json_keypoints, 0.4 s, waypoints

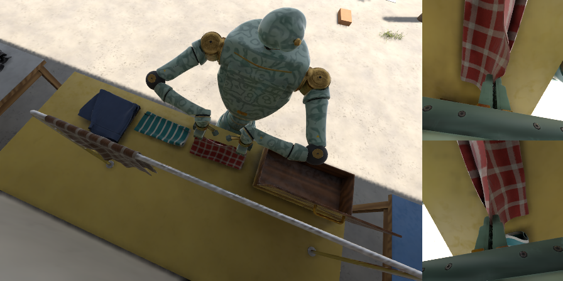R 350 -165 74, 9 1 -100, 100 1 9, 3. L 345 68 73, 9 1 -100, -100 -1 -9, 3. Base. Camera 771 2 1073, -39 -10 -92, -38 92 6
{"right": {"points": [339.3, -166.7, 193.5, 338.4, -165.6, 73.0, 361.3, -165.3, 75.0]}, "left": {"points": [334.7, 67.0, 192.8, 334.0, 67.7, 72.2, 356.8, 67.9, 74.3]}, "base": [0.0, 0.0, 0.000]}

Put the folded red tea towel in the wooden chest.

{"right": {"points": [371.9, -142.9, 280.3, 376.9, -141.9, 159.8, 400.9, -141.6, 163.3]}, "left": {"points": [371.6, 89.8, 278.8, 378.0, 90.9, 158.5, 397.9, 91.2, 161.2]}, "base": [0.0, 0.2, 0.000]}
